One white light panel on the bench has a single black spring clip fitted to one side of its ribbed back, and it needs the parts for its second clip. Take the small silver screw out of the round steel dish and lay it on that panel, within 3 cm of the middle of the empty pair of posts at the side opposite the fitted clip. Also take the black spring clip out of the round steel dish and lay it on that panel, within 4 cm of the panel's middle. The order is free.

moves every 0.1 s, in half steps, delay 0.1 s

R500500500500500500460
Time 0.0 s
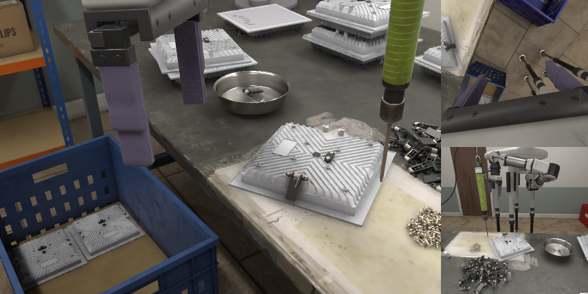C532 R484544335506599489471491405110e446507423

R502502510500498500460
R504504524500498498460
R510508548502494496460
R513512568502492496460
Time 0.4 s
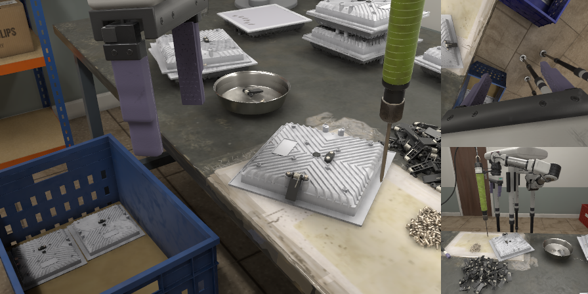C532 R484545338506599489472492404086e445507424

R517518590502486494467
R521520604502482492500
R523522614504480488500e431526557
R523522616504478488500e429528553
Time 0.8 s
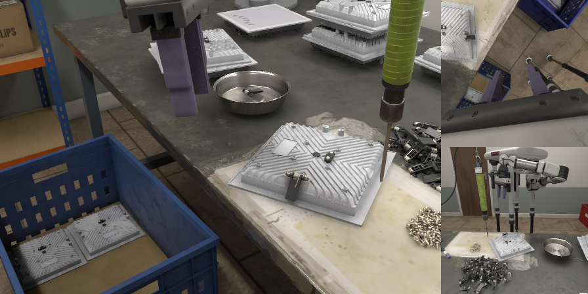C532 R488548357512599492482494402046e435510434

R521524616506476488500e430526547
R521524616506474486500
R521526614506472486500
R521526614506472486500
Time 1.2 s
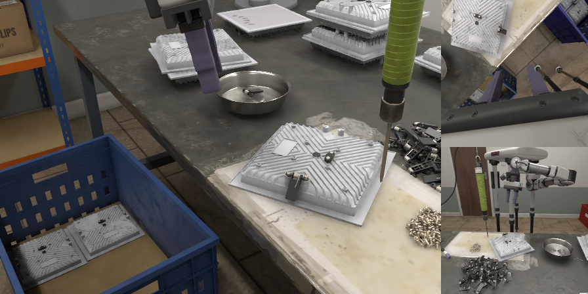C532 R493553380522597498498498400046e420516444

R521526614506472484500
R521528616506472484500e440528523
R521530614506472484500e446532519
R521532614504472486500
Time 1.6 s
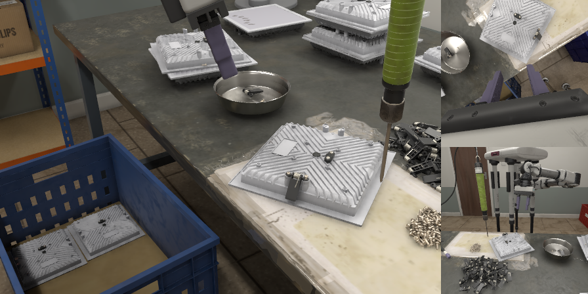C532 R497559403532595507518501402046e407520450

R521532612504472486500
R521532612506474486500
R519536612506476486500
R519538610504476486500
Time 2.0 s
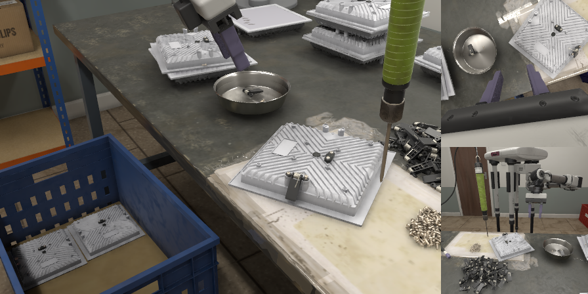C532 R502565426538591516536501407046e398526452

R519542610504478488500
R519546606504482490500
R519548600504486492500
R517548590502490494500
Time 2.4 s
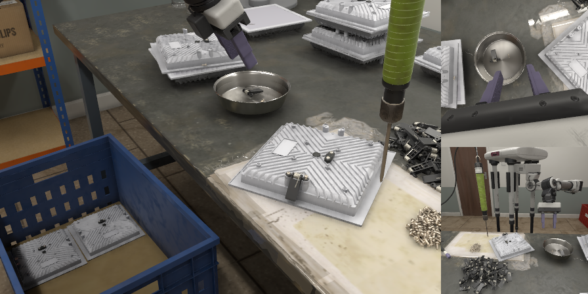C532 R506574448542587524549500413046e393532453

R515544574
R511540558502498498500
R508534540
R506526528
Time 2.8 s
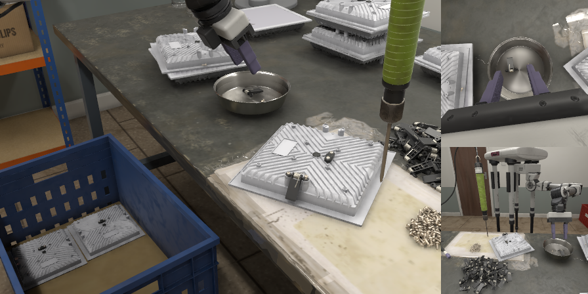C532 R508583462543586526552500415046e393538454

R504516516
hold
hold
R500500498
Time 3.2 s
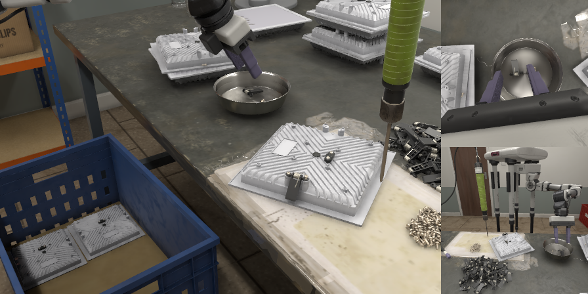C532 R509586465543586526552500415046e393540453

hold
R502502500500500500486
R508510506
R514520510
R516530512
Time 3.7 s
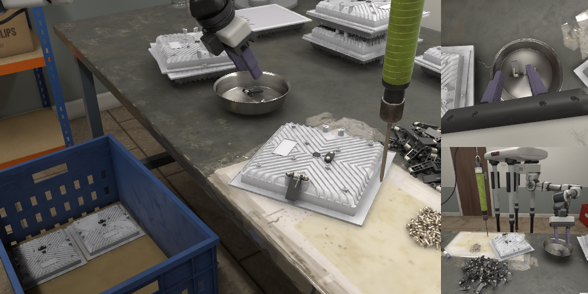C532 R510587465543586526552500415036e394540453

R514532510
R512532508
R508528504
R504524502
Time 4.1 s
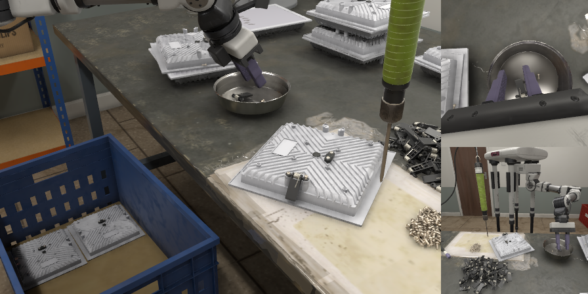C532 R513593467543586526552500415032e396543453

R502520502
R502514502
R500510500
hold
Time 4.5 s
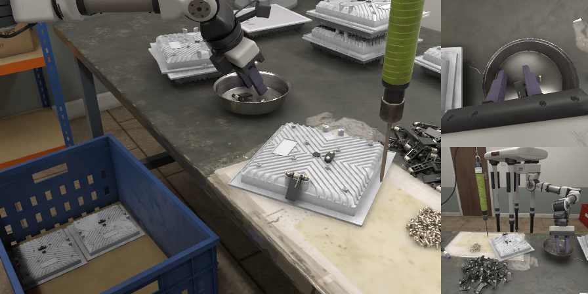C532 R514597467543586526552500415032e397545453

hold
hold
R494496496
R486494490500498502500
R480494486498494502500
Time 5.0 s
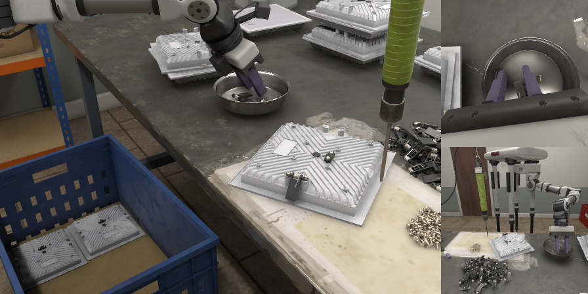C532 R513597467543586526552500415032e397546453

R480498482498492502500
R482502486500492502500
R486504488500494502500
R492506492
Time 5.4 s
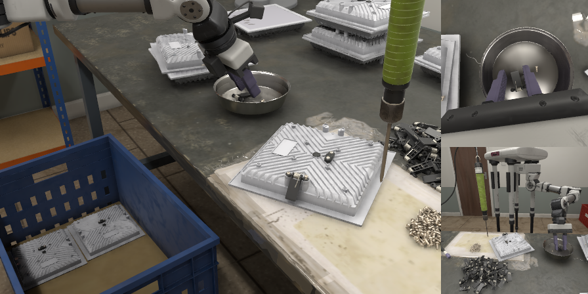C532 R509597464541587528556500417032e394545453

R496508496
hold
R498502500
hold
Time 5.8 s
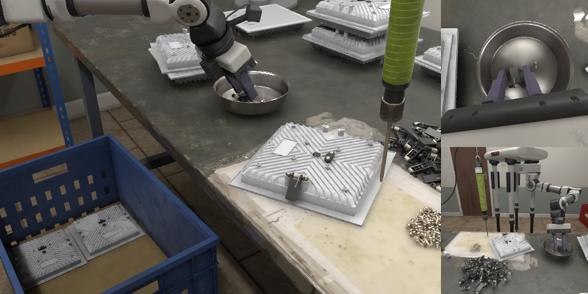C532 R508597463540587528557500418032e394545453

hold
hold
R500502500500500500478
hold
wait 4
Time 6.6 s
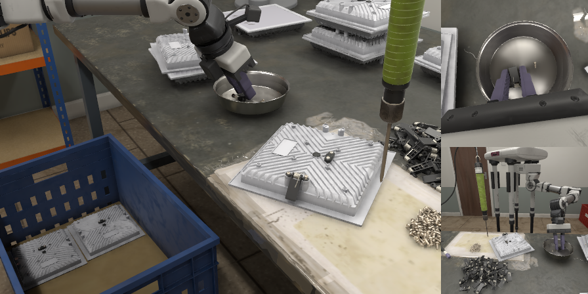C532 R508597463541587528557500418021e393545453

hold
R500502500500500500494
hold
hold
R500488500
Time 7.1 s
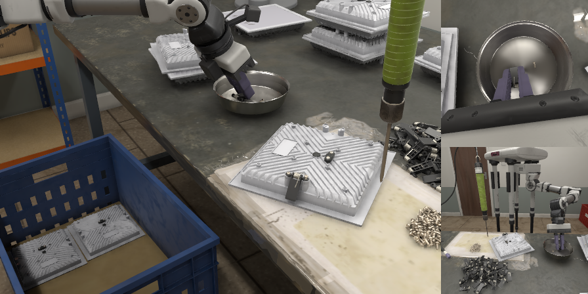C532 R508597463541587528557500418014e393545453

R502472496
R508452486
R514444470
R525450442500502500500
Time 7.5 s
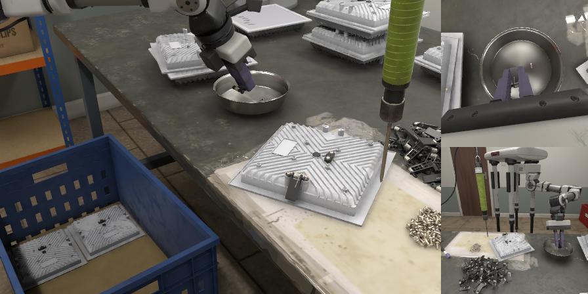C532 R509591461541587528557500418014e394543453

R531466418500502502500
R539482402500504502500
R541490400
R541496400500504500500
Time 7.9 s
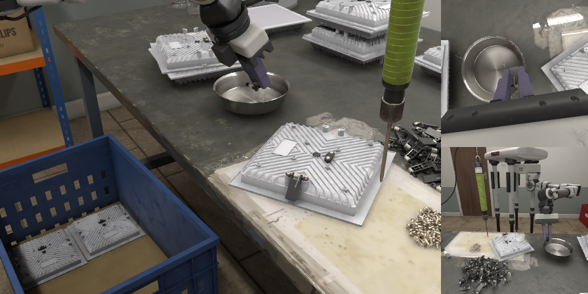C532 R515585445540587527555500417014e402538452

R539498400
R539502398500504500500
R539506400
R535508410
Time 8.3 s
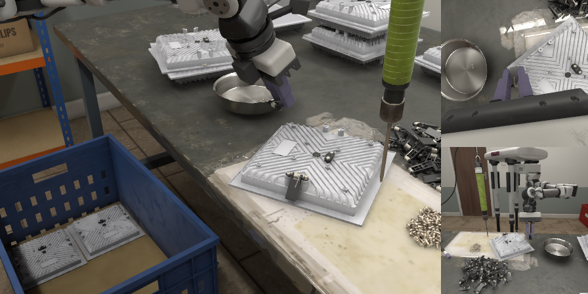C532 R522585427541587527554501416014e415537449

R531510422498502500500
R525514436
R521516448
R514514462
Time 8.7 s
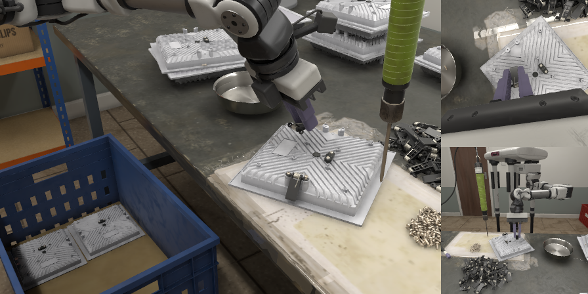C532 R528587409541588526553500415014e426538443

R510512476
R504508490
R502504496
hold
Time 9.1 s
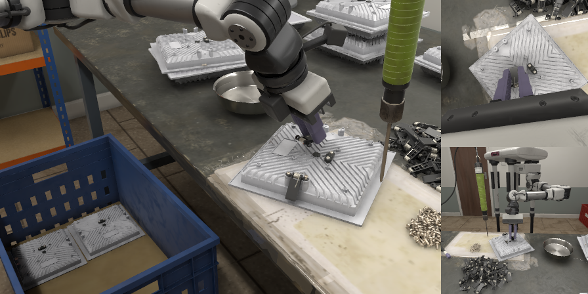C532 R530589405541588526553500415014e431539441

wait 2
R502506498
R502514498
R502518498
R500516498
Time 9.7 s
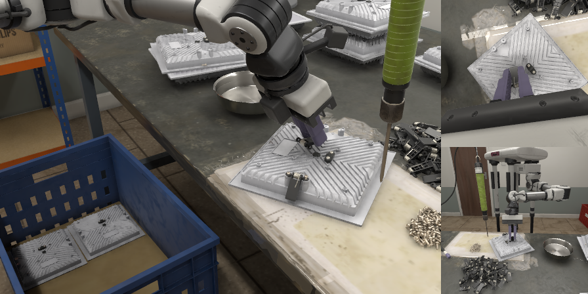C532 R530590405541588525553500415014e431539441

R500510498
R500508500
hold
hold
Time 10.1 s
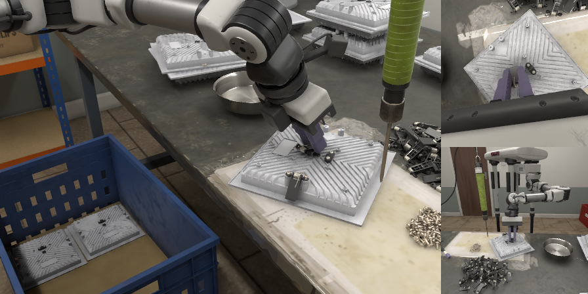C532 R530593404541588525553500415014e431541441

hold
R500500500500500500510
R500500500500500500508
hold
hold
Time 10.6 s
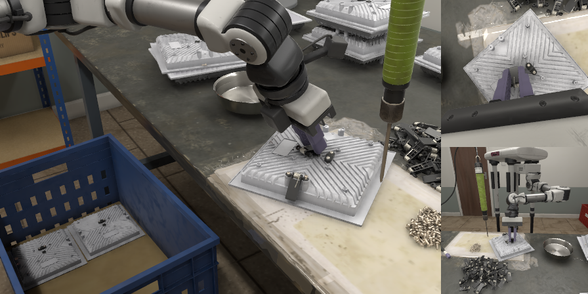C532 R530593404541588525553500415023e431541441

hold
hold
R500498500
R500492500
